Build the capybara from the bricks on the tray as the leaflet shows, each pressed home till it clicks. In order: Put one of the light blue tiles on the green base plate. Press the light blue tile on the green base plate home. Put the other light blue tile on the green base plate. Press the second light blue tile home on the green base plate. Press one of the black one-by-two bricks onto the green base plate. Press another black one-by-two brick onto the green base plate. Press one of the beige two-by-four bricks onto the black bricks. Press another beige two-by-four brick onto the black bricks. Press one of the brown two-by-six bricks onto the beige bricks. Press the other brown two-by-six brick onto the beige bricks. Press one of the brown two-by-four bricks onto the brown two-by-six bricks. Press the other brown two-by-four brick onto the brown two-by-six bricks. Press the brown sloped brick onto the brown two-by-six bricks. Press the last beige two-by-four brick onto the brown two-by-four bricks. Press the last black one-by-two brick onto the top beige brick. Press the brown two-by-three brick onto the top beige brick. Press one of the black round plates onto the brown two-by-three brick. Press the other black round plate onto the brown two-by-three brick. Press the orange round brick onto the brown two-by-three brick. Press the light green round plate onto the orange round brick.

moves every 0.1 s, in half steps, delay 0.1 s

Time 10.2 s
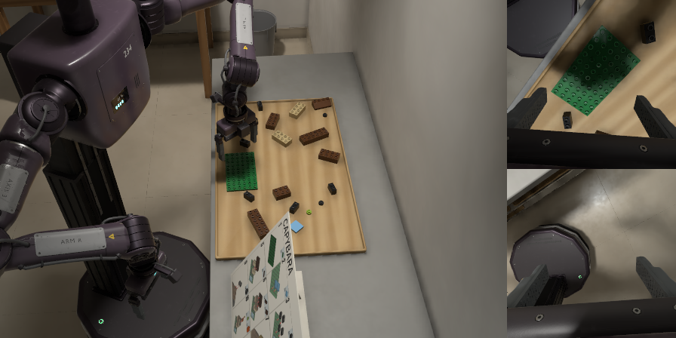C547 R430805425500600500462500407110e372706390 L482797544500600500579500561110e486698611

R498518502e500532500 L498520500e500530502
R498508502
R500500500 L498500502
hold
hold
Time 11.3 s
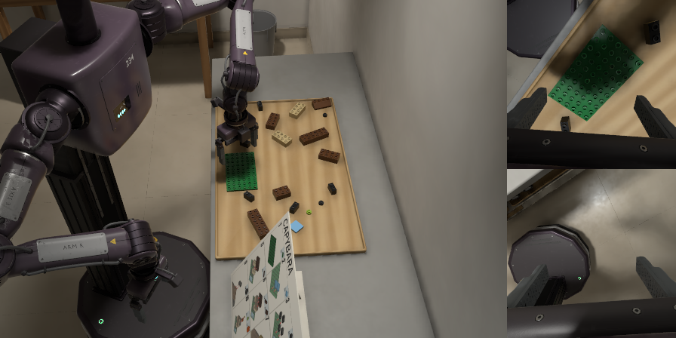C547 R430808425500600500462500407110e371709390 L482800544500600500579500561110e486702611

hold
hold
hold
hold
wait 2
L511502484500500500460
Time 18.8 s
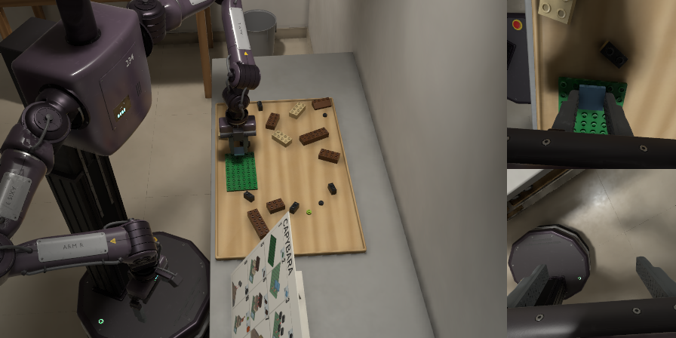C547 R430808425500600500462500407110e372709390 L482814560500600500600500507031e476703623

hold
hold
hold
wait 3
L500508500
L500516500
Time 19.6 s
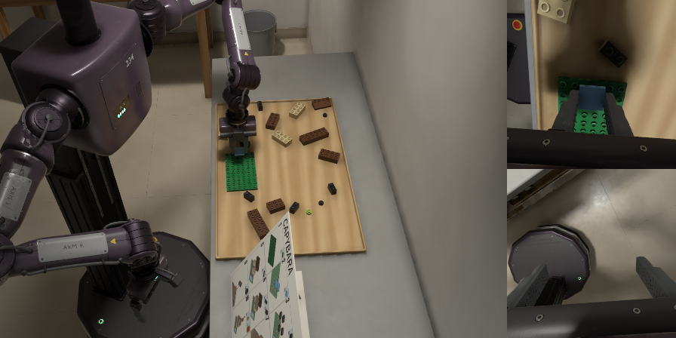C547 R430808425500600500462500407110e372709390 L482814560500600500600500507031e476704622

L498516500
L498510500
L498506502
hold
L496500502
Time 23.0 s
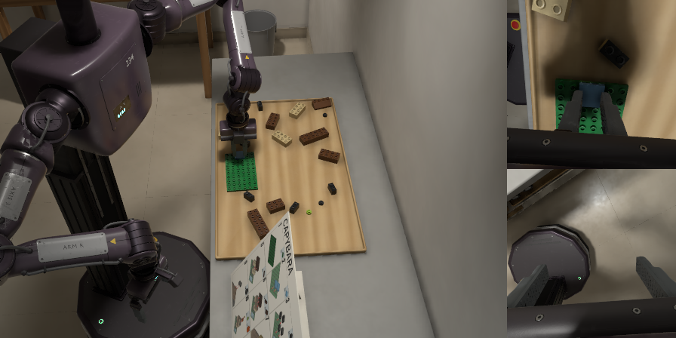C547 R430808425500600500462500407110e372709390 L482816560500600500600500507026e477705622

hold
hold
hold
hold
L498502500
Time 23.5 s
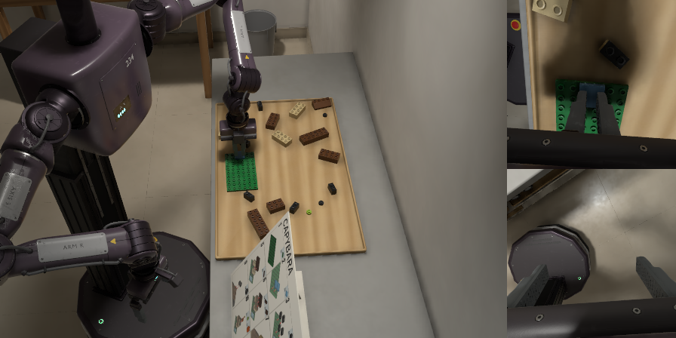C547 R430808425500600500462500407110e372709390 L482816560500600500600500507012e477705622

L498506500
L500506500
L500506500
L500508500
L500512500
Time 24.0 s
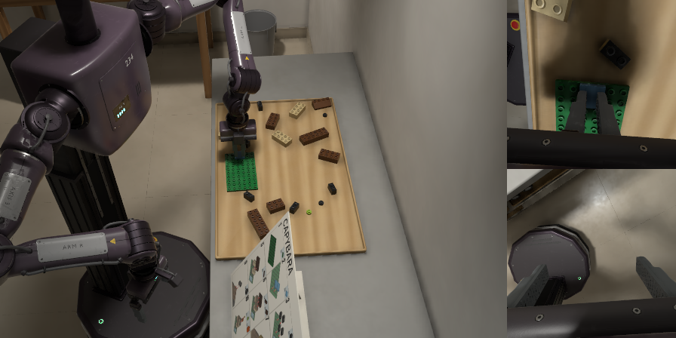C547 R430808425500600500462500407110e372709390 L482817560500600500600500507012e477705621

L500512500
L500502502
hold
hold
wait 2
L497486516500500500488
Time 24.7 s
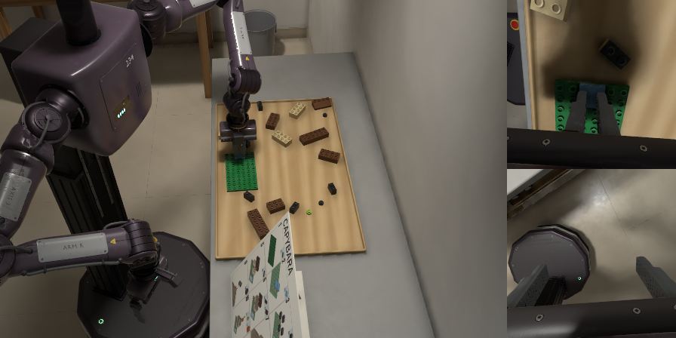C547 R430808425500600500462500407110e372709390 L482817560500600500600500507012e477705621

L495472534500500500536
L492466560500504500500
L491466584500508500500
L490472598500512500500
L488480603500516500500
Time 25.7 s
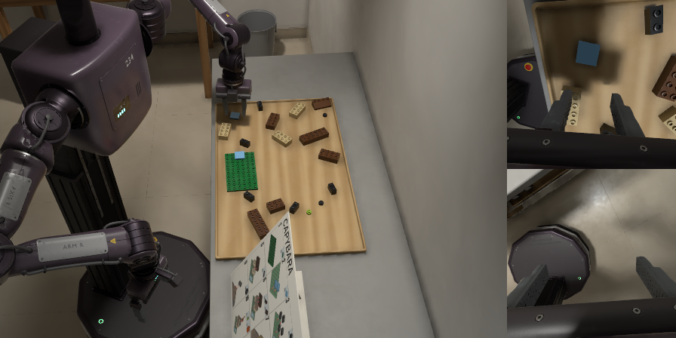C547 R430808425500600500462500407110e372710390 L478807603500600500599500485048e430696643

L495518536500510500500
L497512518
hold
hold
hold
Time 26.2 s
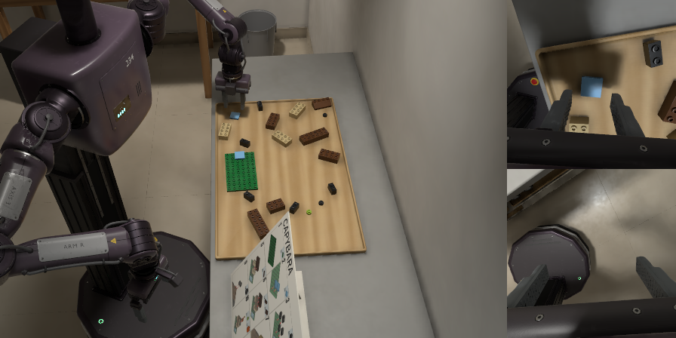C547 R430808425500600500462500407110e372710390 L477810610500600500598500479048e428695643

hold
L498518500500500498500
L498536500
L498538500
L500530498
L500520498
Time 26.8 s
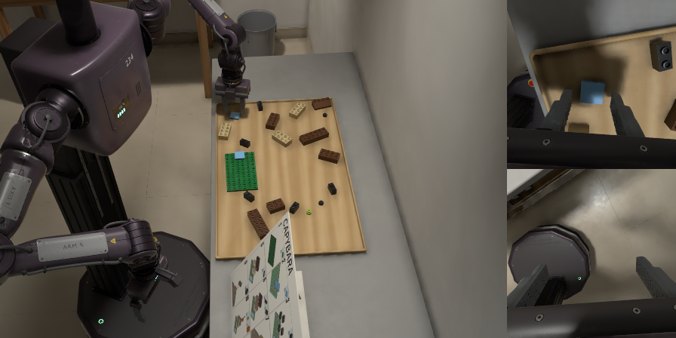C547 R430808425500600500462500407110e372710390 L477817610500600500598500479048e434696642

L498512500
hold
hold
hold
L500498500500502500460
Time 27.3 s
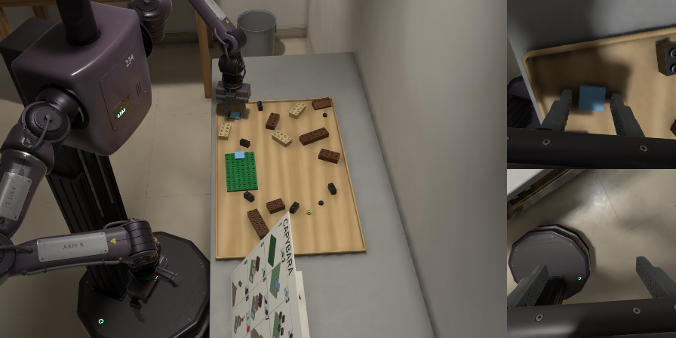C547 R430808425500600500462500407110e372710390 L477819610500600500598500479048e436696642

L500500500500502500460
L498500500500500500460
hold
hold
L498498500500500500462
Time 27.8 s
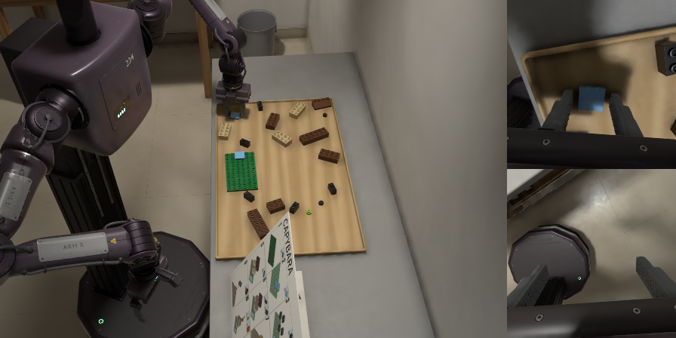C547 R430808425500600500462500407110e372710390 L477820610500600500598500479032e436696642

hold
hold
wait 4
L498484498
L500466494500502500500
L501456480500510500500
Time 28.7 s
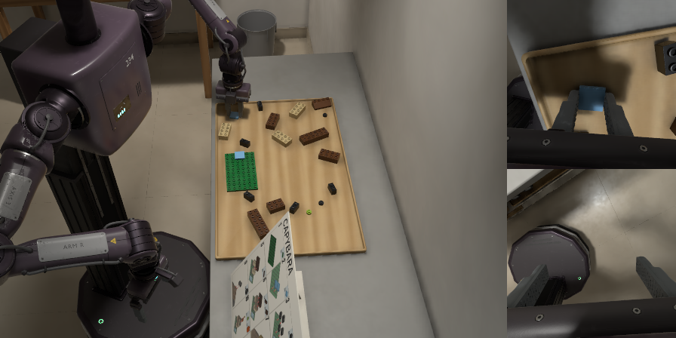C547 R430808425500600500462500407110e372710390 L477817610500600500598500478031e433695643

L508452460500520500500
L514460439500536500500
L519472425500550500500
L521484419500556500500
L521492417500558500500
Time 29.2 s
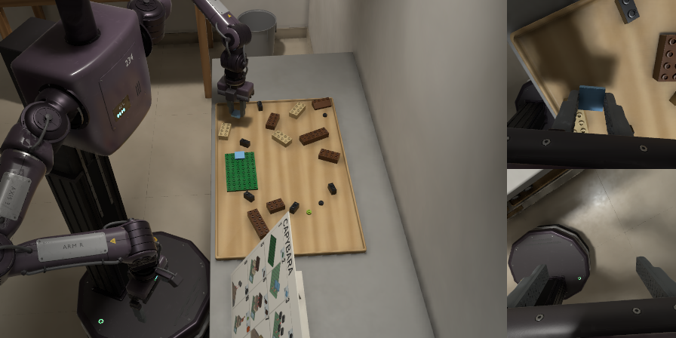C547 R430808425500600500462500407110e372710390 L481807595500600500586500448031e442697641

L519498417500558500500
L521500417500556500500
L521506419500556500500
L521512423500556500500
L515516433500556500500e574514449
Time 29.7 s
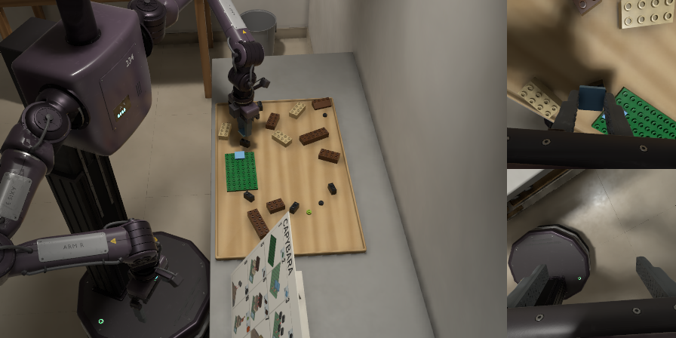C547 R430808425500600500462500407110e372710390 L488808572500600500545500411031e466702630

L512518446500554500500
L509518464498542498500
L503518480498526498500
L500510492500512500500
L498502498500504500500
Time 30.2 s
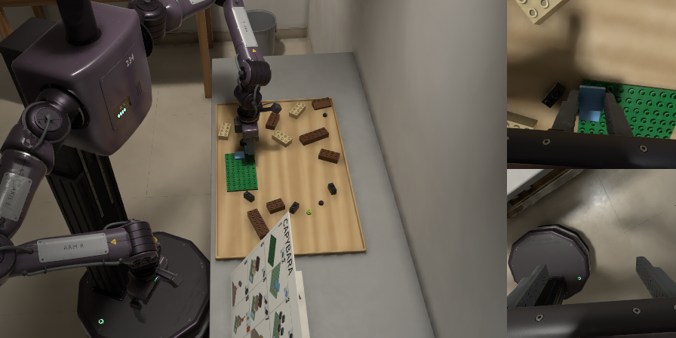C547 R430808425500600500462500407110e372709390 L491813561500600500508500400031e476705622

L500500500
hold
hold
L498506502
L498512502
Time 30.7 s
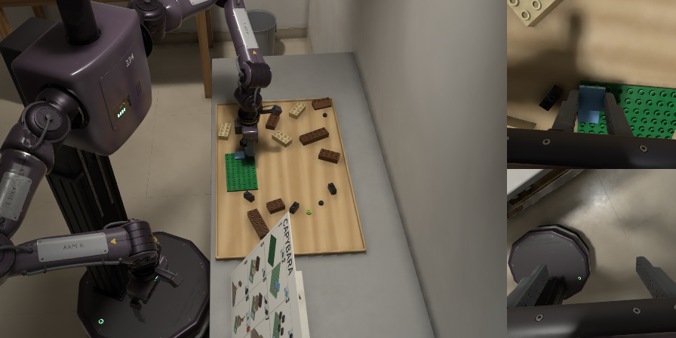C547 R430808425500600500462500407110e372709390 L491814561500600500507500400031e476705622

L498512502
L496510502
L494508500
L494506498
L496504498
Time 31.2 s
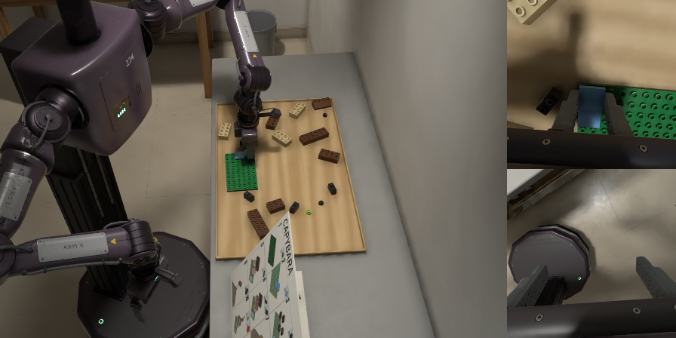C547 R430808425500600500462500407110e372709390 L490817561500600500507500400031e477706621

L498502498
hold
L498500502
L498500506
hold
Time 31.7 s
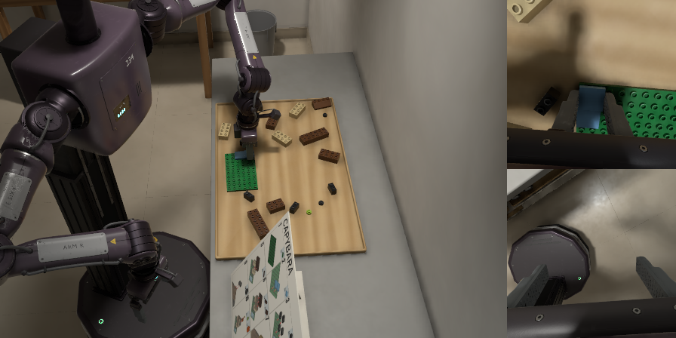C547 R430808425500600500462500407110e372709390 L490817561500600500507500400031e477706622

hold
L498500500
L498502500
L500506500
L500508500
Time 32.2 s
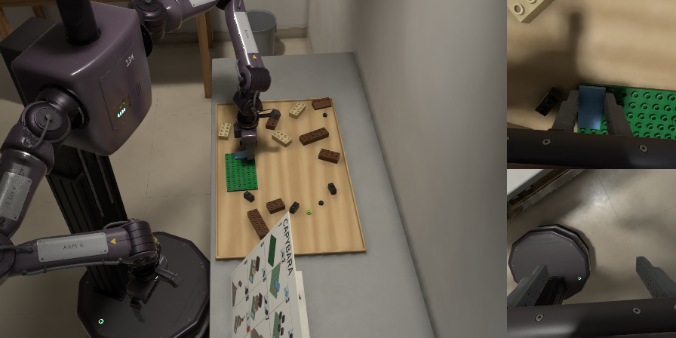C547 R430808425500600500462500407110e372709390 L490817561500600500507500400031e477706621

L500510500
L500514500
L500514500
L498514500
hold
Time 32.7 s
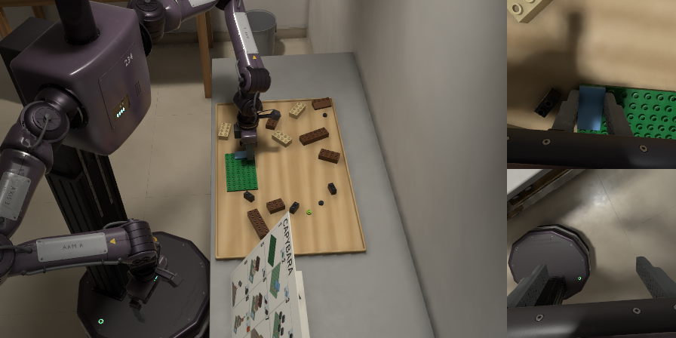C547 R430808425500600500462500407110e372709390 L490818561500600500507500400031e477707621

L498506500
L498500500
hold
hold
hold
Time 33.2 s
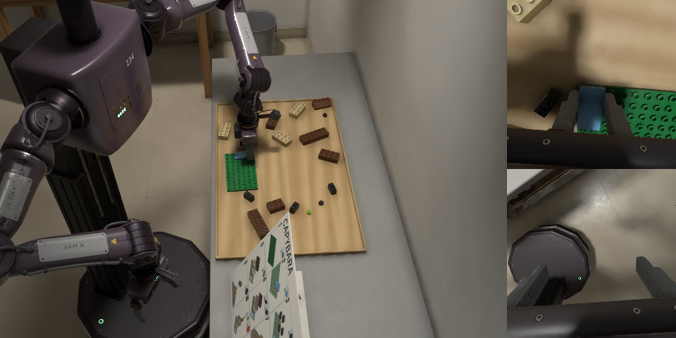C547 R430808425500600500462500407110e372709390 L490818561500600500507500400031e477707621

hold
L498500500500500500510
L498500500500500500508
hold
hold
L500498502
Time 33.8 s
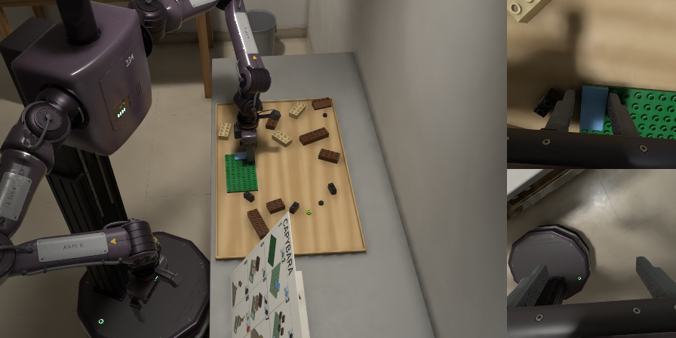C547 R430808425500600500462500407110e372709390 L490818561500600500507500400041e477707621

L498494502
L498490502
L498490500
L498496500
hold
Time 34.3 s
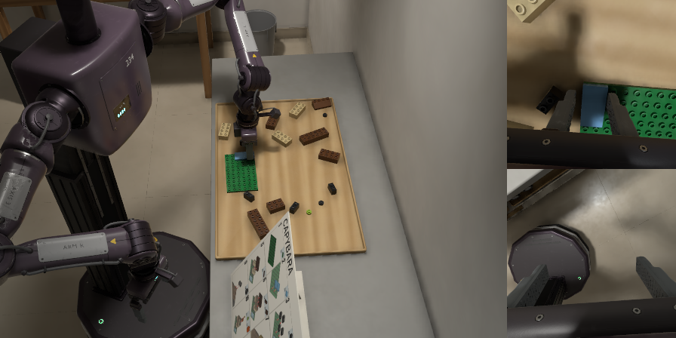C547 R430808425500600500462500407110e372709390 L490816561500600500507500400039e476706622

L498500500500500500473
hold
hold
hold
hold
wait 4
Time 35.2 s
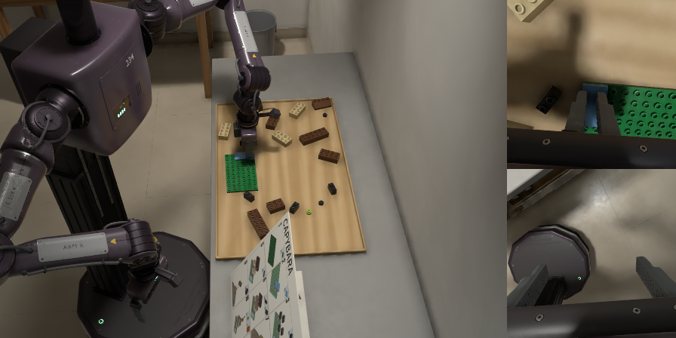C547 R430808425500600500462500407110e372709390 L490816561500600500507500400012e476706622

L500502502
L500506502
L498506500
L498504500
L498506500
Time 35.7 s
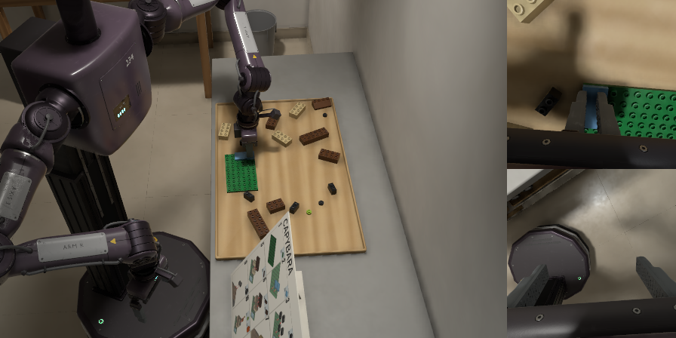C547 R430808425500600500462500407110e372709390 L490817561500600500507500400012e476706622

L498510500
L498512500
L498512500
hold
hold
L498504500
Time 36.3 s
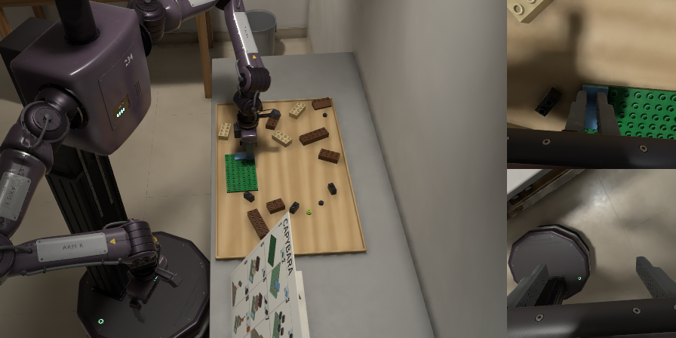C547 R430808425500600500462500407110e372709390 L490817561500600500507500400012e477707621

L498498500
L498496500
hold
hold
hold
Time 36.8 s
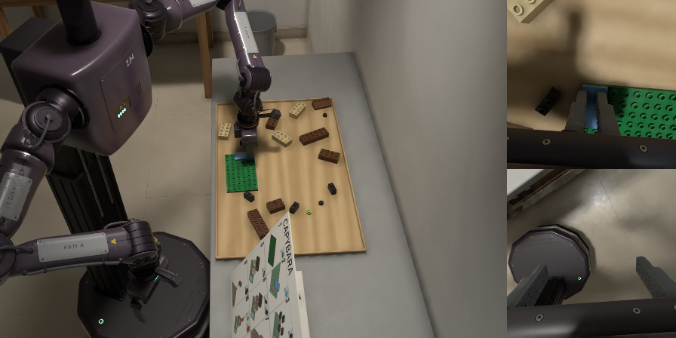C547 R430808425500600500462500407110e372709390 L490817561500600500507500400012e476707622

L507490486500494500520
L517482469500486500500e527496473
L530474449500478500500
L539466432500470500500
L543462424500466500500
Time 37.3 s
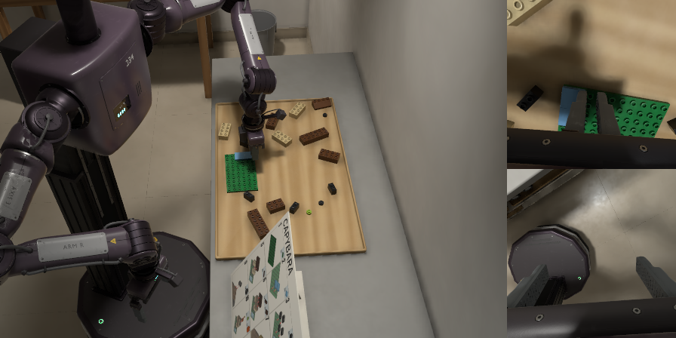C547 R430808425500600500462500407110e372709390 L496811550500600500523500403012e484706614

L545462420500466500500
L545466420500466500500
L545468420500466500500
L547472418500466500500
L549478418500466500500e533496411
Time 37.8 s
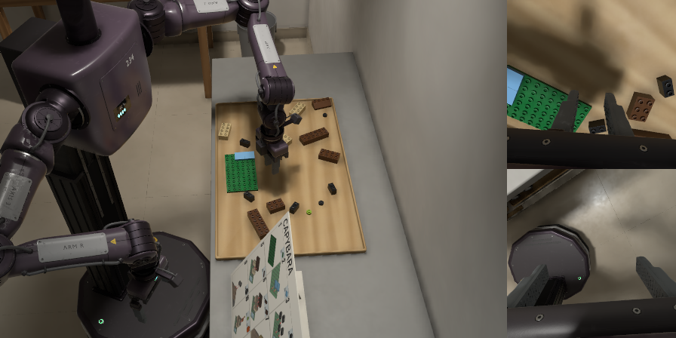C547 R430808425500600500462500407110e372709390 L510802527500600500554500416032e495707594

L549486416500466498500
L547498418500466498500
L539518430500466500500
L530534449500468500500
L517540471500476498500
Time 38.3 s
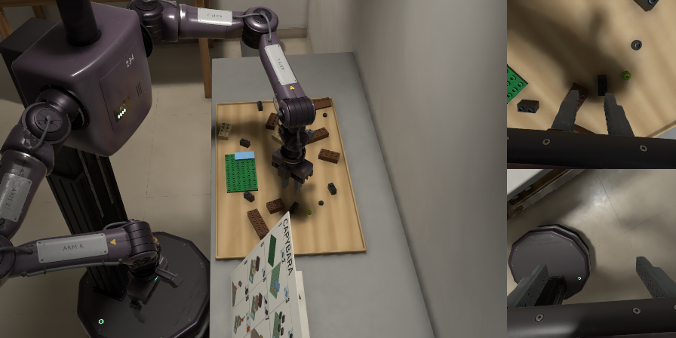C547 R430808424500600500462500407110e371709390 L522805506499600501578501438032e499710571

L508534490498484498500
L500520500498492500500
hold
L498500502500500498500
hold
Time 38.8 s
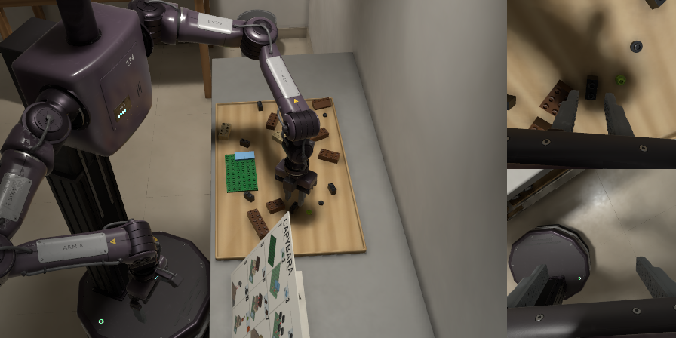C547 R430808425500600500462500407110e371709390 L523810504500600500583500444032e498713568

hold
L500498504
hold
L500498506
hold
L500498504
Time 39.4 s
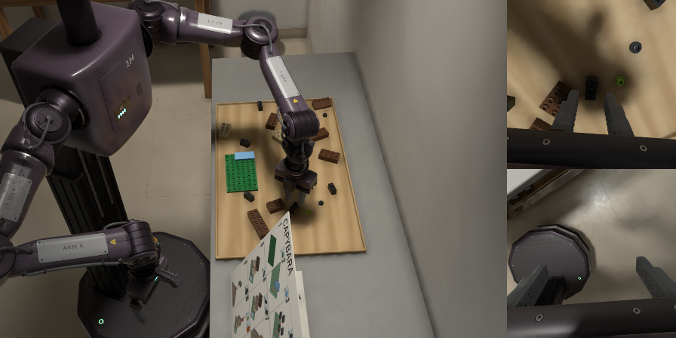C547 R430808425500600500462500407110e371709390 L523810505500600500583500444032e498713569

hold
hold
hold
L498512502
L496526502
L496532502
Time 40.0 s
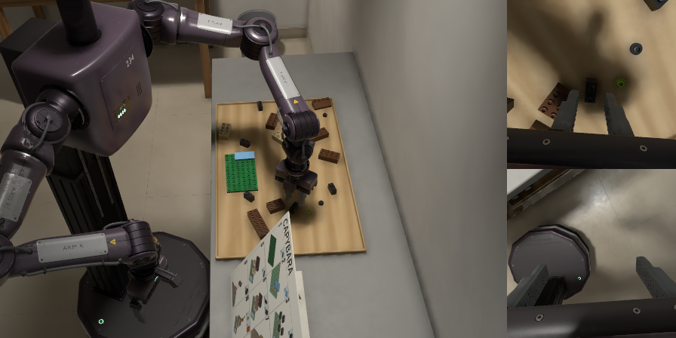C547 R430808425500600500462500407110e371709390 L523813505500600500583500444032e498714568

L498530500
L498524502
L498512502
L498504502
hold
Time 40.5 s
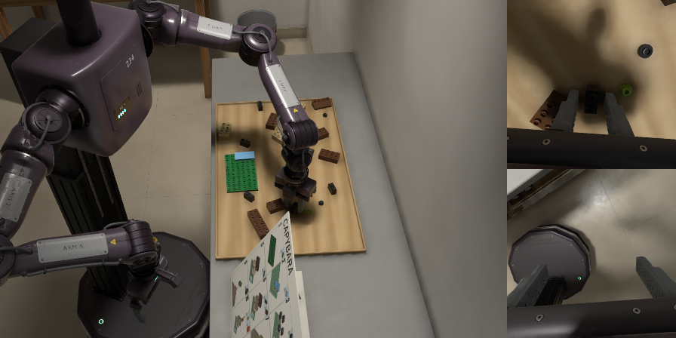C547 R430808425500600500462500407110e371709390 L523818505500600500583500444032e497717567

hold
L498498502500500500468
hold
hold
hold
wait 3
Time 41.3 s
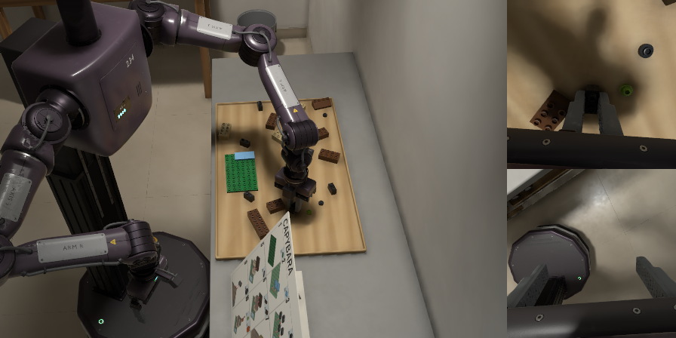C547 R430808425500600500462500407110e371709390 L523818505500600500583500444015e497717567

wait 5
L498500502
L498500500
hold
hold
L498500502
L498496502
L496480504
L494462508500498500500
L477454531500494500500
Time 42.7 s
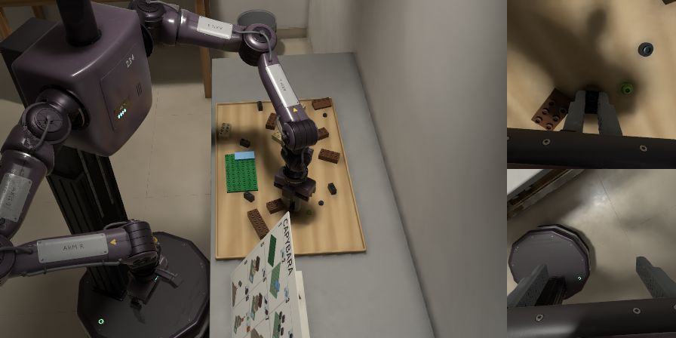C547 R430808424500600500462500407110e371709390 L522815505500600500583500444015e498715568

L458456556500488500500
L447472574500476502500e493486580
L441488580500468502500e485494583
L437498582500466500500e477500585
L437504580500464500500e471502583
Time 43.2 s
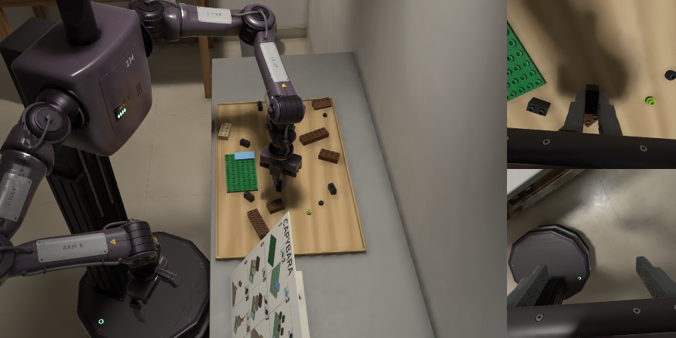C547 R430808425500600500462500407110e371709390 L509808522500600500593500462015e494712592

L437508580500464502500e467502577
L439512578500466502500e463502573
L445512572500466500500e462500563
L450512564500466500500e464496555
L462510547500474500500
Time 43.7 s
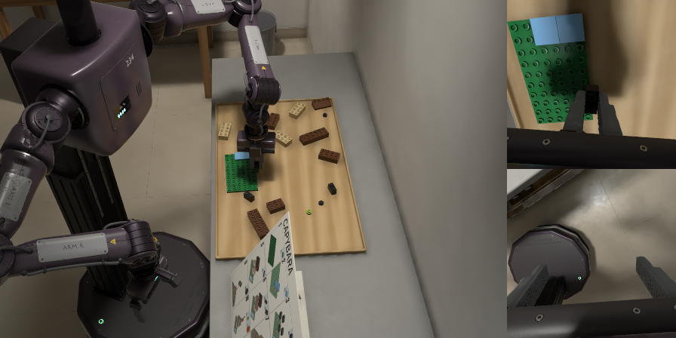C547 R430808425500600500462500407110e371709390 L493810543500600500600500496015e484712612

L475506533500484500500
L487502517500492502500
L494500504
hold
hold
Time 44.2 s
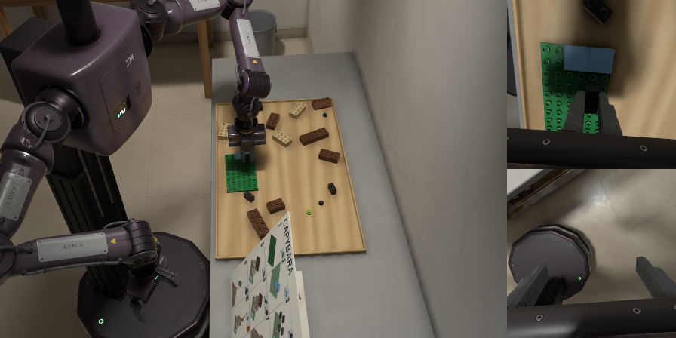C547 R430808425500600500462500407110e372709390 L488812549499600500600501507015e481712616

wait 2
L500500498
L500504494500500498500
L500512496
L498516500
L498514500
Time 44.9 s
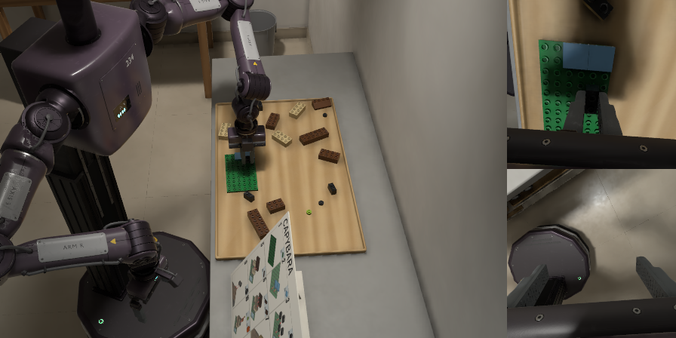C547 R430808425500600500462500407110e372709390 L489814548500600500600500507015e482713615

L498512500
L498508502
L498502504
L496500502
L496500500
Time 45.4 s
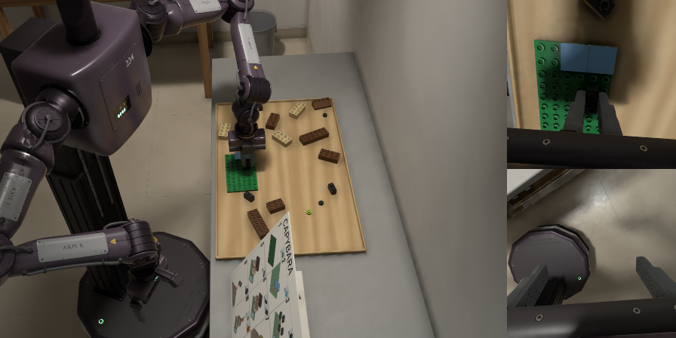C547 R430808425500600500462500407110e372709390 L489816548500600500600500507015e482713614

L498500498
hold
L502500500
hold
hold
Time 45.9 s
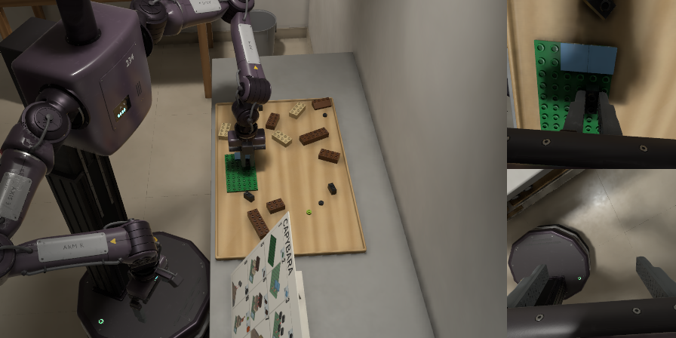C547 R430808425500600500462500407110e372709390 L489816548500600500600500507015e482714614

L498502500
L498504500
L498508500
L498512500
L498510500
L498510502
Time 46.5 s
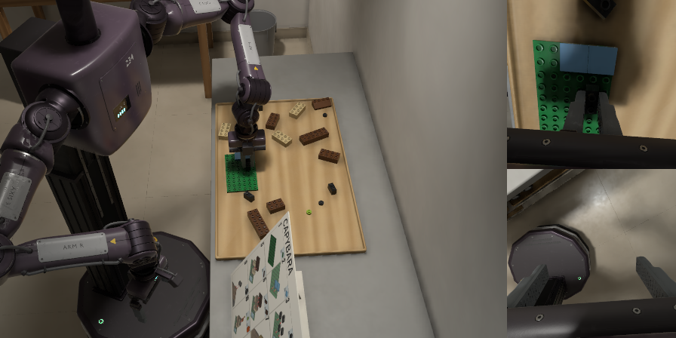C547 R430808425500600500462500407110e372709390 L489817548500600500600500507015e482714614

hold
L498506502
L498500502
hold
hold
